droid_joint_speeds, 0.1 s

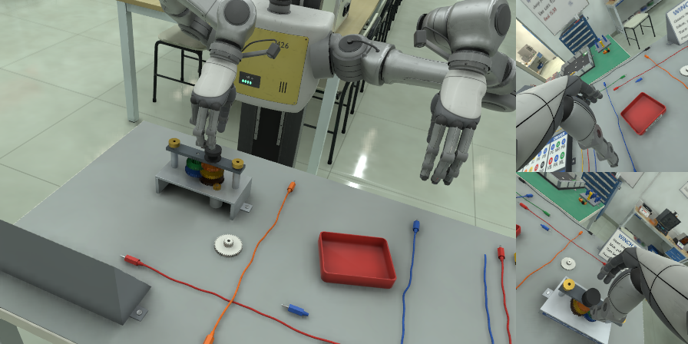R joints 126 45 -99 119 83 -72 106, 589 11 166, 0 0 -100, 100 -10 0, 52, tips 13 17 134, 25 85 135, 7 85 135, -10 43 71. L joints 66 85 -28 112 84 -92 43, 601 413 246, 0 0 -100, -100 0 0, 104, tips 9 10 133, 25 -112 135, 6 -113 135, -11 -113 131. Torso joints 493. Camera 1286 244 648, -78 -15 -61, -27 96 11

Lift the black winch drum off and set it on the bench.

[-0.08, -0.02, -0.04, 0.04, -0.12, 0.02, 0.08, 0.50, 0.000, 0.000, 0.000, 0.000, 0.000, 0.000, 0.000, 0.000, 0.000, 0.000, 0.000, 0.000, 0.00, 0.00, 0.00, 0.00, 0.00, 0.00, 0.00, 0.00, 0.000, 0.000, 0.000, 0.000, 0.000, 0.000, 0.000, 0.000, 0.000, 0.000, 0.000, 0.000, 0.000]
